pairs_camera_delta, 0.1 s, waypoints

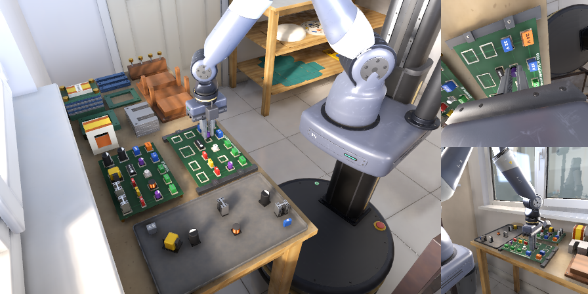R -39 -44 973, 1 75 66, 87 -33 36, 12. Base. Camera 655, -2 -75 -66

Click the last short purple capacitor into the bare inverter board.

position x=+0 y=+0 z=+0 rotation rx=+0.2 ry=+0.0 rz=+0.0 grip=-12 | base forward=+0 left=+1 turn_left=+0.0
